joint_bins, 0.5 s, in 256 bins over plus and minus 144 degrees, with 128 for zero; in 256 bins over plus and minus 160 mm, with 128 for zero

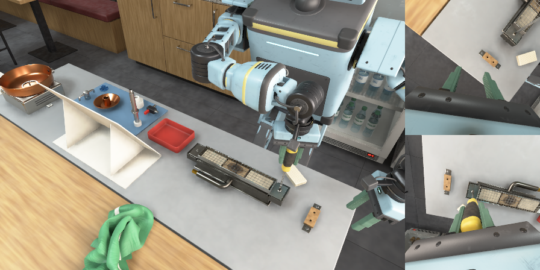R joints 113 -9 -88 79 90 -92 -118, 414 137 198, -1 0 -100, 45 -89 0, 29. L joints 50 61 -19 112 -99 91 -31, 458 344 153, 16 -34 -93, -90 -44 1, 51. Torso joints 439. Base. Camera 1013 268 802, -60 -44 -67, -58 82 -1

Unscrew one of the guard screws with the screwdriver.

128 128 129 128 128 128 178 1 128 128 128 128 128 128 128 117 129 128 128 128
